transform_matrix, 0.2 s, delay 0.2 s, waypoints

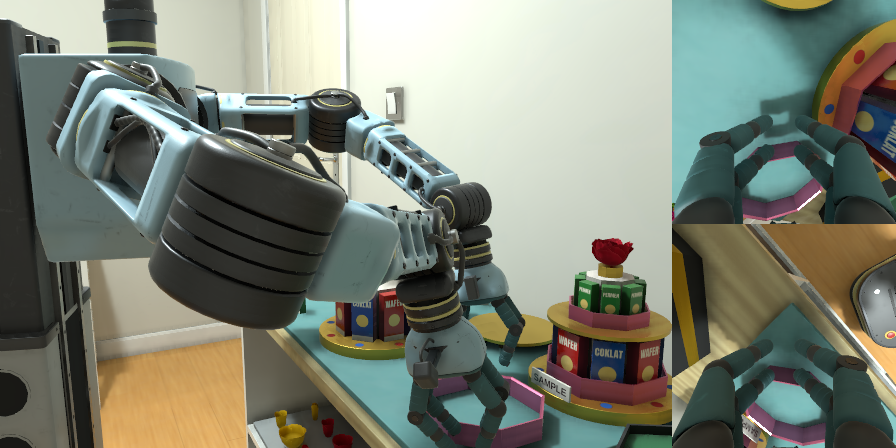R 421 -245 53, 26 -5 -96, -84 49 -25, 21, tips 19 -19 131, 19 19 131, -19 19 131, -19 -19 131. L 535 -47 53, 16 -20 -97, 84 -49 24, 22, tips 19 19 131, 19 -19 131, -19 -19 131, -19 19 131. Base. Camera 195 -814 398, 14 97 -18, 99 -15 -2
right matrix: -0.483 -0.836 0.259 0.421 -0.871 0.489 -0.048 -0.245 -0.086 -0.249 -0.965 0.053; gripper: 0.021; thumb: 0.019 -0.019 0.131; index: 0.019 0.019 0.131; middle: -0.019 0.019 0.131; ring: -0.019 -0.019 0.131
left matrix: 0.518 0.839 0.165 0.535 0.851 -0.486 -0.198 -0.047 -0.086 0.243 -0.966 0.053; gripper: 0.022; thumb: 0.019 0.019 0.131; index: 0.019 -0.019 0.131; middle: -0.019 -0.019 0.131; ring: -0.019 0.019 0.131
base: 0.000 0.000 0.000

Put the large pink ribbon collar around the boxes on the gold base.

right matrix: -0.475 -0.845 0.248 0.423 -0.876 0.481 -0.040 -0.241 -0.085 -0.236 -0.968 0.034; gripper: 0.020
left matrix: 0.515 0.841 0.163 0.533 0.853 -0.485 -0.193 -0.051 -0.083 0.238 -0.968 0.035; gripper: 0.023; index: 0.019 -0.020 0.131
